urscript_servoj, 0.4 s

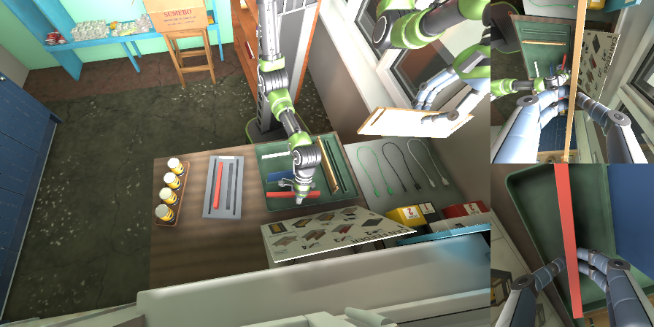R joints 7 18 76 -12 -60 -159, 623 -307 850, -7 3 -100, -90 42 8, 11, tips 0 -15 145, 12 13 147, -12 13 147. L joints -26 65 77 4 -94 -162, 693 -130 1348, 2 -29 -96, 96 -26 10, 3, tips 0 11 145, 12 -9 146, -12 -9 146. Torso joints 697. Base. Camera 825 -588 1734, -42 14 -90, 39 92 -4
servoj([0.1272, 0.3112, 1.3321, -0.2057, -1.0495, -2.7835]) # right
rq_move(234) # right
set_thumb([0.000, -0.015, 0.145]) # right
set_index([0.012, 0.013, 0.147]) # right
set_middle([-0.012, 0.013, 0.147]) # right
servoj([-0.4623, 1.1295, 1.3402, 0.0638, -1.6336, -2.8251]) # left
rq_move(249) # left
set_thumb([0.000, 0.011, 0.145]) # left
set_index([0.012, -0.009, 0.146]) # left
set_middle([-0.012, -0.009, 0.146]) # left
set_torso([0.697])
set_base([0.000, 0.000, 0.0000])

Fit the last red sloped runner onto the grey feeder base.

servoj([0.2221, 0.2802, 1.5499, -0.3519, -1.3086, -2.5470]) # right
rq_move(255) # right
set_thumb([0.000, -0.001, 0.139]) # right
set_index([0.012, 0.002, 0.142]) # right
set_middle([-0.012, 0.002, 0.142]) # right
rq_move(255) # left
set_thumb([0.000, 0.000, 0.140]) # left
set_index([0.012, 0.001, 0.141]) # left
set_middle([-0.012, 0.001, 0.141]) # left
set_base([0.000, 0.000, -0.0003])
